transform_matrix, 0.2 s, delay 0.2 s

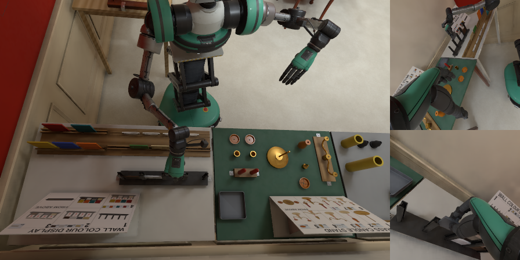R 657 -262 155, 8 -2 -100, 93 -35 8, 1, tips 15 36 124, 24 51 126, 7 54 125, -10 43 56, -22 41 51. L 347 333 308, 0 -1 -100, -58 81 -1, 90, tips 15 6 125, 21 -99 125, 4 -99 125, -12 -100 122, -28 -100 105. Base. Camera 788 -321 1083, -31 18 -93, 26 96 10
right matrix: 0.347 0.934 0.080 0.657 0.938 -0.347 -0.018 -0.262 0.011 0.081 -0.997 0.155; gripper: 0.001; thumb: 0.015 0.036 0.124; index: 0.024 0.051 0.126; middle: 0.007 0.054 0.125; ring: -0.010 0.043 0.056; little: -0.022 0.041 0.051
left matrix: -0.813 -0.582 0.001 0.347 -0.582 0.813 -0.008 0.333 0.004 -0.007 -1.000 0.308; gripper: 0.090; thumb: 0.015 0.006 0.125; index: 0.021 -0.099 0.125; middle: 0.004 -0.099 0.125; ring: -0.012 -0.100 0.122; little: -0.028 -0.100 0.105
base: 0.000 0.000 0.000

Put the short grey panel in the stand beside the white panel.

right matrix: 0.347 0.934 0.090 0.658 0.938 -0.345 -0.034 -0.263 -0.001 0.097 -0.995 0.113; gripper: 0.000; thumb: 0.019 0.052 0.118; index: 0.022 0.041 0.122; middle: 0.006 0.047 0.122; ring: -0.011 0.043 0.056; little: -0.021 0.041 0.051
left ring: -0.013 -0.100 0.122
